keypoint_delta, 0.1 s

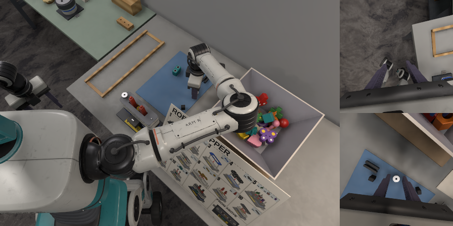R 60 875 512, 0 100 0, -30 0 -95, 44. L -537 781 390, 0 100 0, 73 0 69, 70. Base. Camera 900, -6 90 42, 100 7 0

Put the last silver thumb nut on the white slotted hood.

R499504500502500500502501500 L500500500 B500500500
